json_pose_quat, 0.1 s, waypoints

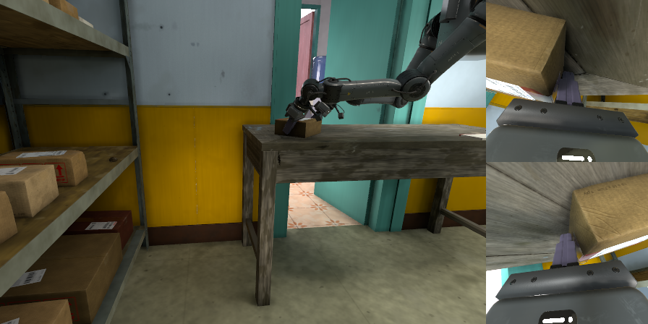R 600 -65 662, 65 1 -76, 21 96 20, 0. L 688 131 655, 43 -34 -84, 44 89 -14, 0. Base. Camera 574 1317 827, 25 -93 -26, -97 -26 2
{"right": {"position": [0.600, -0.065, 0.662], "rotation": [0.342, 0.133, 0.929, 0.057], "gripper": 0.000}, "left": {"position": [0.688, 0.131, 0.655], "rotation": [0.256, 0.198, 0.937, -0.129], "gripper": 0.000}, "base": [0.000, 0.000, 0.000]}

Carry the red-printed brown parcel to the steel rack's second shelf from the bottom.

{"right": {"position": [0.601, -0.063, 0.662], "gripper": 0.001}, "left": {"position": [0.687, 0.128, 0.655]}}
